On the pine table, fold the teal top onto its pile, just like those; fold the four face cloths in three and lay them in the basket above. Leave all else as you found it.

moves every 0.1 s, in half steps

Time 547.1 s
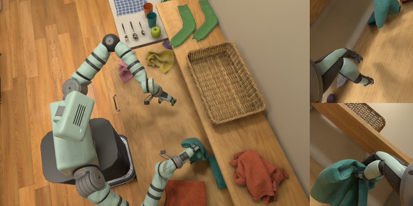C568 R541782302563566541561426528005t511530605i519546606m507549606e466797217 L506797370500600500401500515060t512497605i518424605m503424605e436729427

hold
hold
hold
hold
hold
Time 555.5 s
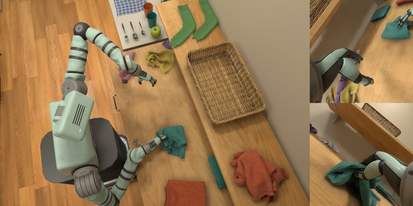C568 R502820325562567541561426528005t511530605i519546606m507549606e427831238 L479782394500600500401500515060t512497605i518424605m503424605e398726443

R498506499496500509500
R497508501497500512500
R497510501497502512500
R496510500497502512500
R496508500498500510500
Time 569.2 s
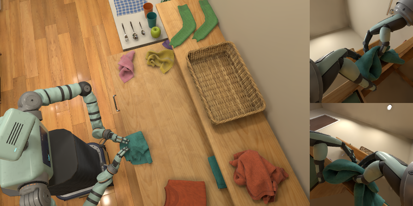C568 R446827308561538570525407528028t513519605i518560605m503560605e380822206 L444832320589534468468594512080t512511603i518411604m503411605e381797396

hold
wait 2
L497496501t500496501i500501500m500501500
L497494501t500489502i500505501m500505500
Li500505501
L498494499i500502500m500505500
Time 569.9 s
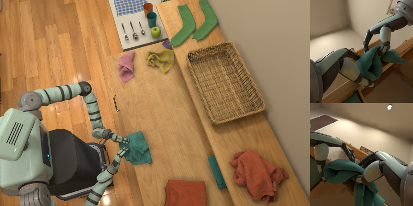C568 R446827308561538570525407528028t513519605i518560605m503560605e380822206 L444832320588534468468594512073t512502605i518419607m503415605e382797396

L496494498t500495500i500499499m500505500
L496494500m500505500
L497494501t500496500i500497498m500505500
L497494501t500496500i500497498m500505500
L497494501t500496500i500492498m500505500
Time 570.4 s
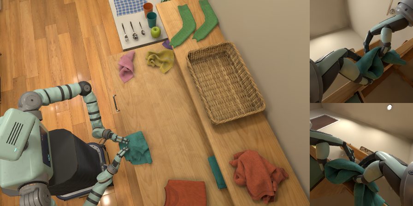C568 R446827308561538570525407528028t513519605i518560605m503560605e380822206 L444831320588534468468594512062t512496605i518421607m503422605e381797396

L498494499t500496500m500505500
L498494499t500496500m500505500
L497494501t500496500m500505500
L497494501t500496500m500505500
L497494501m500505500
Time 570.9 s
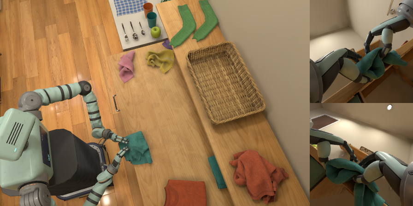C568 R446827308561538570525407528028t513519605i518560605m503560605e380822206 L444830320588534468468594512057t513491605i518413605m503429605e381796396

L497494501t500497500m500505500
L498494499t500497500m500505500
L498494499t500497500m500505500
L496494500t500497500m500505500
L497494501t500497500m500505500
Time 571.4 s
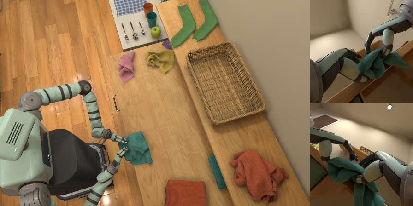C568 R446827308561538570525407528028t513519605i518560605m503560605e380822206 L443829320589534468468594512050t513487605i518413605m503436605e381796397

L497494501m500505500
L498492499t500497500m500506500
Lt500497500m500506500
L497494501t500497500m500506500
Lt500497500m500506500
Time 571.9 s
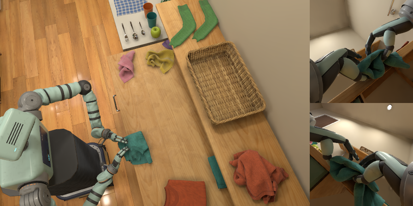C568 R446827308561538570525407528028t513519605i518560605m503560605e380822206 L443829320588534468468594512043t513484605i518413605m503443606e382796397

L497496501t500497500m500507499
Lt500496500m500507499
Lm500507499
Lt500496500m500506500
Lt500496500m500507499
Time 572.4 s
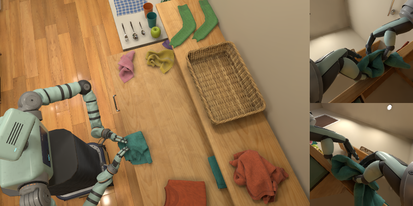C568 R446827308561538570525407528028t513519605i518560605m503560605e380822206 L443828320589534468468594512036t513481605i518413605m503450606e381795397

Lt500495500m500507499
Lt500495500m500508499
Lt500495500m500508499
Lt500494499m501504498
Lt500493499
Lt500493499
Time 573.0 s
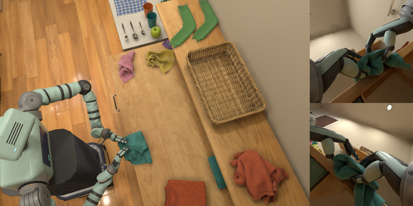C568 R446827308561538570525407528028t513519605i518560605m503560605e380822206 L443828320589534468468594512030t513476605i518413605m503453608e381795397

Lm500504498
Lt500494500
L498496499t500498499
R498496499t500498500i500503500m500503500 Lt501486495i500509503m501510496
R500496496500502500500t500496500i500504500m500504500 Lt503473488i499519503m501515493
R499496493500506500500 Lt504467483i499524502m501517491
R500498491500510500500 Lt503472485
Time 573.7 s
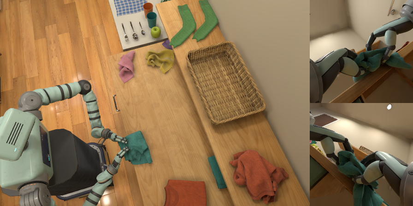C568 R446826307562538569525407528034t513516605i518563605m503563605e379823206 L443828320589534468468594512008t515462602i517431608m503451608e382795397

R501498489500512500500 Lt501478487i500509500
R501496487501512498500 Lt501476488i500511496m503523489
R501498487500512500500 Lt501474488i500513495
R504496486500514500500 Lt501474488
R502496486500516500500 Lt500474486
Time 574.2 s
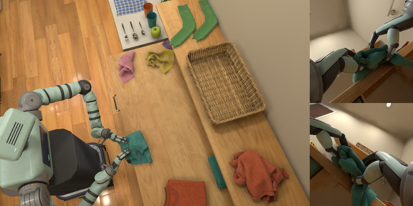C568 R447827304569538562528407525036t513515605i518564605m503564605e371826209 L443828320589534468468594512000t517455602i516436606m501450610e382795397

R502498486500516500500 Lt500474485
R501498487500516500500
R502496486500516500500e466516526 Lt500475484i501515497
R502496486499516497500e466514526 Lt500475484
R501496487501516498500e473510525
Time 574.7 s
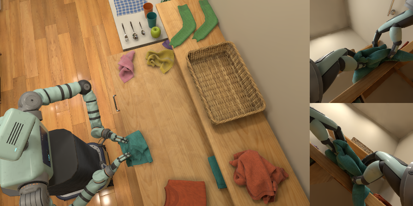C568 R449827299578537550532407520036t513515605i518564605m503564605e362830215 L443828320588534468468594512000t518452602i516434606m501449610e382796398

R502496490500514500500
R502498490500512500500
R500496491500512500500
R501496494
R499498497
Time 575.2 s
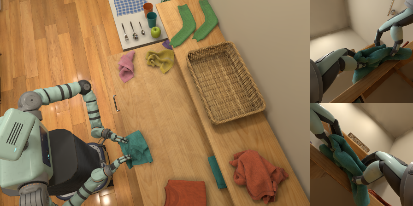C568 R450826297583538541534407516036t513515605i518564605m503564605e357831219 L443828320589534468468594512000t518452602i517434606m501449610e382795397

hold
L498498499
hold
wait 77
R498496499500502500500t500505500i500496500m500496500
Rt500506500i500495500m500495500
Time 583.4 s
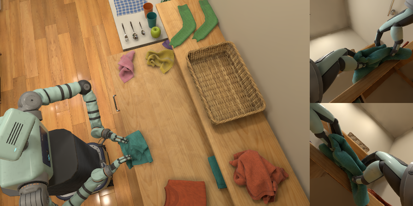C568 R450826296583538541534407516032t513517605i518562605m503562605e356831220 L443828320589534468468594512000t518452602i517434606m501449610e382795397

R500498500500502500500t500506500i500495500m500495500
Rt500505500i500495500m500495500
R499498497500502500500t500505500i500495500m500495500
R499498497500504500500t500505500i500495500m500495500
Rt499504500i500495500m500495500
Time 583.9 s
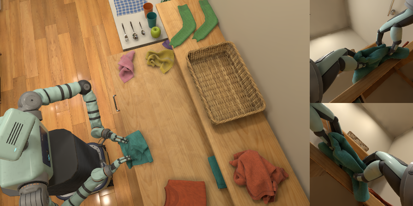C568 R450827296584538539535407515017t513525605i518554605m503554605e355832221 L443828320589534468468594512000t518452602i517434606m501449610e382795397

R498498499500502500500t499505500i500495500m500495500
Rt500505500i500495500m500495500
R500498500501502498500t500506500i500495500m500495500
Rt500506500i500494500m500495500
R499498497500502500500t500507500i500494500m500494500
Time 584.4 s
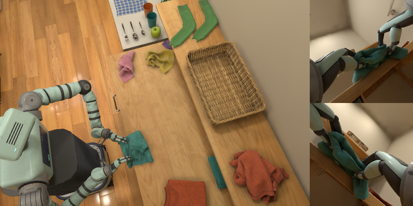C568 R450827296585537538534407515006t513529606i518548606m503547606e355832221 L443828320589534468468594512000t518452602i517434606m501449610e382795397

Rt500508499i500493499m500494499
R498496499t500505499i500491498m500493499
Ri499495499m500493499
Rt501514496i499492497m501496498
Rt502528490i498484493m501492495
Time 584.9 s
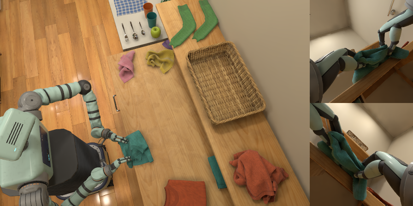C568 R450827296585537537535407514004t513528606i518545606m503544607e355832222 L443828320589534468468594512000t518452602i517434606m501449610e382795397

Rt504539482i497477489m501489493
Rt505542479i498474487m501486492
hold
Rt505541478
hold
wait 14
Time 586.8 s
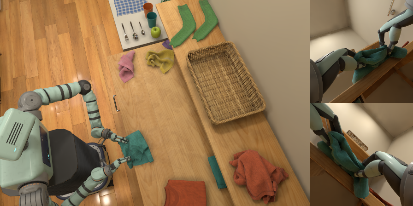C568 R450827296585537537535407514002t513529606i518545606m504544607e355832222 L443828320589534468468594512000t518452602i517434606m501449610e382795397

R504488502497502501500 L504486502501500503500
R508476502498504504500 L509474504500502504500
R509470504498502504500e494506528 L512468503500502504500e514468509
R511468505498502504500e510504516 L514466504502500505500e516466508
R514466502498502504500e523502506 L514464502502500505500
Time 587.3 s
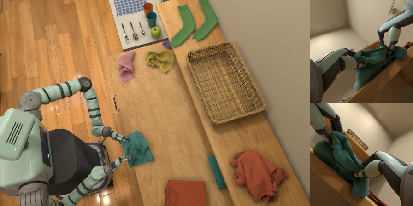C568 R453822296585540535538409515002t513529606i518545606m504544607e354833227 L446823321587538468465593513000t521451602i517434606m502455608e384789399

R514466502497502505500e530502503 L516464503500502504500m503518490
R516464503497504505500e537500501 L520462505501502503500
R518462504497504505500 L520460505503500503500
R520462505498502504500 L522458506502500505500
R520462505498502504500 L523460506500500504500
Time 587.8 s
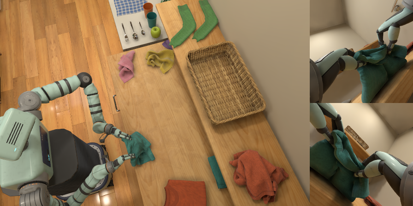C568 R458813297583545532542411516002t513529606i518545606m504544607e364833226 L452813322585542468461591515000t523450601i517434606m503461605e387780402

R522460506497504505500 L524460505500500504500
R523460506497504505500 L526460505e513462501
R524460505497504505500 L528458506501500503500
R525460503 L530460507503500503500
R526460505498502504500 L530460507503498503500
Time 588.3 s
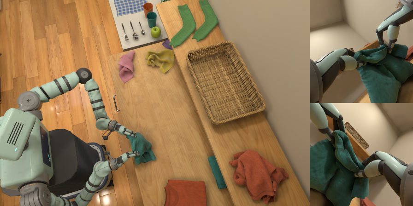C568 R465803299582550528547413516002t513529606i518545606m504544607e377831228 L460803324583546468458589517000t523450601i517434606m503461605e389770403

R526462505498504504500 L529460504501498503500
R525462503498504504500 L529462504499500502500e509468495
R526464501500502504500 L529464504499500502500e510466493
R525466503500502504500 L529466504501500503500
R525468503498502504500 L527468504501498503500
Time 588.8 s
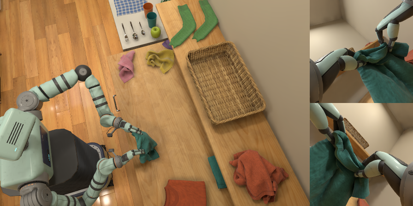C568 R473794300581553526551415516002t513529606i518545606m504544607e389828233 L469794325582548469455588517000t523450601i517434606m503462605e391761402

R526470501499502502500e541482508 L527468504
R526472501499502502500 L528470502499498502500
R523474502499502502500 L526472501
R522476501499502502500 L523474502502498501500
R520478500 L522476501
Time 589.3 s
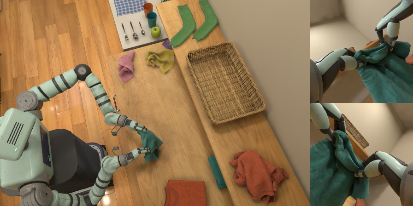C568 R481787300580555524553417515002t513529606i518545606m504544607e398824236 L477787326582550470454587517000t523450601i517434606m503462605e393756400

R515480500 L517480501
R509486500499500502500 L510486502e506490492
hold
hold
hold
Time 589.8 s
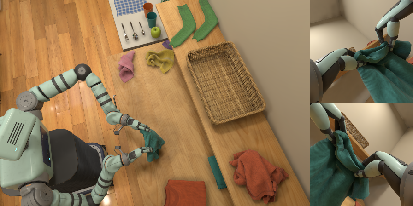C568 R483785300579556523554417516002t513529606i518545606m504544607e401823237 L480785326582550471454587517000t523450601i517434606m503462605e394753399

hold
L498496499499500502500
hold
hold
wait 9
B506500500
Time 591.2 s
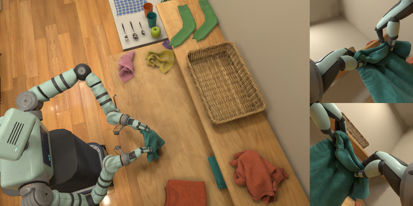C568 R483785300579556523554417516002t513529606i518545606m504544607e401823237 L480785326581550471453586517000t523450601i517434606m503462605e394753399

B518500500
B532500500
L509506504 B542500500
B549500500
B553500500
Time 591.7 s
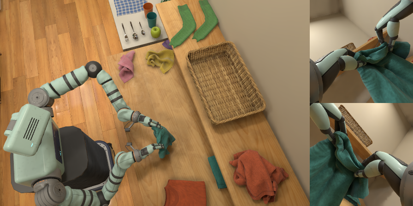C568 R498785304579556523554417516002t513529606i518545606m504544607e419823242 L494785330581550471453586517000t523450601i517434606m503462605e411754403

L494492499 B552500500
B547500500
B538501500
B527501500
B513500500
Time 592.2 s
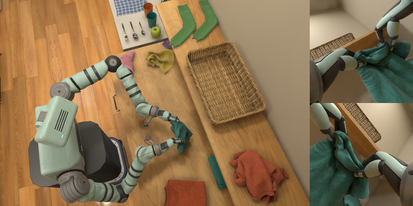C568 R522785312579557523554418516002t513529606i518545606m504544607e441823248 L519785337581551471453586517000t523450601i517434606m503462605e433753411

hold
hold
hold
hold
hold
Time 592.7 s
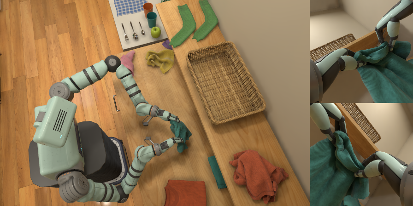C568 R523785312579556523554417516002t513529606i518545606m504544607e441823248 L519784338581550470453587517000t523450601i517434606m503462605e434753410

hold
hold
hold
hold
hold
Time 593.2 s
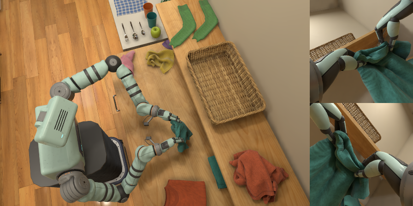C568 R523785312579556523554417516002t513529606i518545606m504544607e441823248 L520785338581550471453587517000t523450601i517434606m503462605e434753411

hold
hold
hold
hold
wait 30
R492504498499500502500 L492504498501500503500
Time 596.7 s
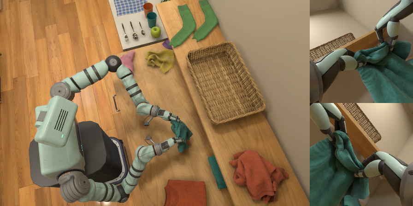C568 R523785312579556523554417516002t513529606i518545606m504544607e441823248 L520785338581550471453586518000t523450601i517434606m503462605e434753411

R488512497497500505500 L488512497502500505500
R486516496497500505500 L484516497502498505500
R485518495499500506500 L484518497502498505500
R482520496499500506500 L485520495501500507500
R482522496497500505500 L483520494501500507500
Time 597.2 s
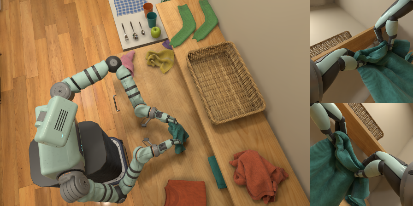C568 R519791311576561523559421517002t513529606i518545606m504544607e438825248 L516791337578556472447583519000t523450601i517434606m503462605e434755411

R482522496497500505500 L480522495502500505500e502504496
R482524496497500505500 L481522498502500505500
R480526495497500505500 L479524497502500505500
R479526497497500505500 L479526497501498507500
R479526497500500504500 L479526497501498507500
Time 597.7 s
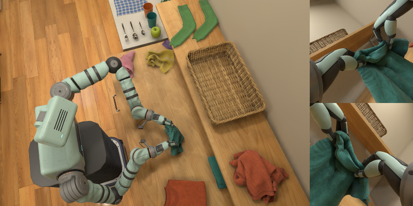C568 R515799310573565521563424518002t513529606i518545606m504544606e432827246 L511799336575561474443579520000t523450601i517434606m503462605e434757411

R478528496500500504500 L478526496502500505500
R477528498497500505500e482508487 L476528495502500505500e501510498
R477526498497500505500 L478526496502500505500
R475526497497500505500 L475524497502500505500
R474526499 L472526498502500505500
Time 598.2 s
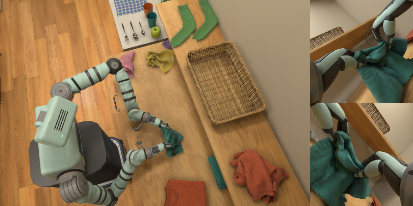C568 R508807309570569520566427519002t513529606i518545606m504544606e425830244 L505807335572565475439576522000t523450601i517434606m503462605e433761411

R471524500498500504500 L473524501502500505500
R471524500499500506500 L473524501502500505500
R472524503499500506500 L472524503502500505500e497510503
R472522505497500505500 L470522504e496510505
R472520503498500504500 L470520504500500504500
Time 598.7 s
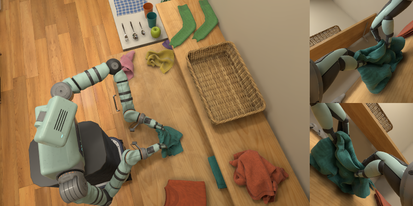C568 R501815310567572519569431520002t513529606i518544606m504544606e417832243 L497815336569568476436573523000t523450601i517434606m504463605e432764413

R472520503498500504500 L472520505
R472518505 L474518504501500503500
R472518505500500504500 L474518504503500503500
R473516505 L473516505
R476516504498500504500 L473514505501500503500
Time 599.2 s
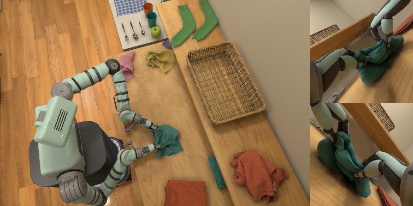C568 R494820311564574519571433520002t513529606i518544606m504544606e409834243 L490820337567570477434571524000t523450601i517434606m504463605e430768415

R476514504 L476512504e496506505
R476512504 L478512505499500502500e497504503
R478510505499500502500 L478510505501498503500
R480508506 L480510504
R488504503 L488504503499500502500
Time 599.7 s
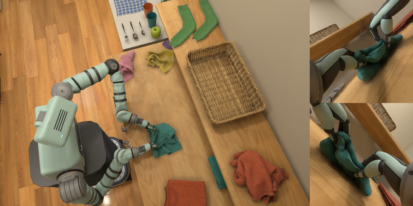C568 R488824313563575518572434521002t513529606i518544606m504544606e404834244 L485824338566572477433570524000t523450601i517434606m504463605e428771417

hold
hold
hold
L498498499
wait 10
Rt505541479i497476487m500487492 L497496501t495479486m501510494
R496498498t503529488i498486494m500495496 Lt493492495i501510498m500500498
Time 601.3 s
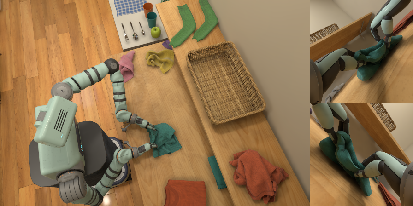C568 R488824313563575518572434521002t513529606i518544606m505544606e403834244 L484824339566572477432570524000t523450601i517434606m504463605e427771417

Rt501502497i499507499m499512499 L496496500t490518503i501501499m499479502
R495496497t500483498i500520500m499524500 Lt489540504i501495500m500471501
Rt500478498i500522499m499521499e507500494 L496496500t490540503i501493500m501469500
R496496500t500479498i500520498m500515499 L495496502t493538498m502478498
R496496500t500491500i500509499m500505500 L496496500t497517498i500498500m500491499
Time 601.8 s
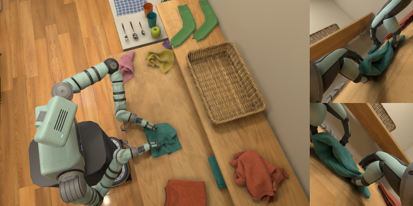C568 R487824313563575518572434521046t513510604i517569605m503568605e403834243 L484824339566572477432569524053t512494604i518428605m504427605e427771418

R495496497t500498500i500502500 L494496499t499505499m500499500
R495498497 Lt501498501i500502500m499501500
L496496500t502485501i500510500m500505500
R496496500 L496496500t502474497i499518498m500509499
R495496497 L496496500t500498500i500502500m500502500
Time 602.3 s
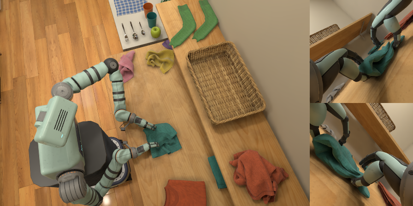C568 R486824312563575518572434521046t513510604i517569605m503569606e403834243 L483824339565572477432569524029t513479604i517441605m504434604e427771418

L496496500t500494499i500506499m500507500
R496496498 L496496500t500494499i500507499m500508500
R496496500 L496496500t500494499i500507499m500506500
R496496500 L496496500t500498500i500503500m500503500
R495496497 L496496500m500502500
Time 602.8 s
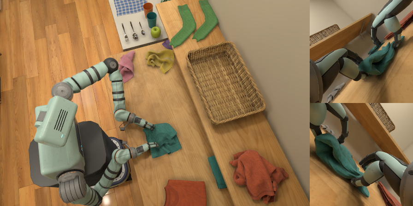C568 R486824312563575518572434521046t513510604i517569605m503569606e402834242 L482823339565572477432569524021t513476603i517445604m504440605e426771419

L496496500t500502501
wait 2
Lt500501500m500501500
Li500500501
hold
Lt500501500
R496498498 L496496500m500500501
R488496497499498502500 L488496503
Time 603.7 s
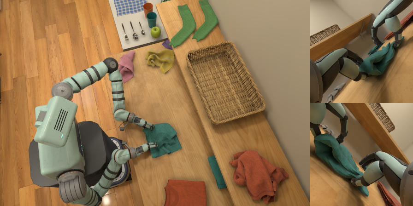C568 R485824312563575518573434521046t513510604i517569605m503569606e401834242 L481823340565572477432569524023t513479604i517445605m504442605e426771419

R479496493498496504500 L478496505501500503500
R474494490499496506500 L475494506503500503500m500501500e494490508
R475492488498496508500 L473492505502500505500e496484509
R480492486496494509500 L473490510503500508500
R484490486495494511500 L476488513504500511500
